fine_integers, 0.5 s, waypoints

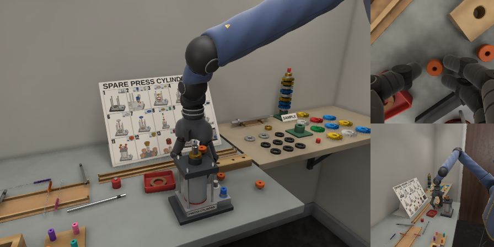R 631 45 831, 0 0 -100, -74 -68 0, 29, tips 0 -26 177, 15 25 178, -15 25 178. Base. Camera 56 308 1234, 86 -36 -36, -39 -92 -2
63091,4528,83069,28743,-12639,-2,2863,0,-2644,17653,1517,2484,17831,-1517,2454,17805,0,0,0

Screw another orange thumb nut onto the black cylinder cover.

63077,4526,82326,28746,-12655,9,1476,0,-1858,17625,1517,1680,17815,-1517,1715,17821,2,5,3
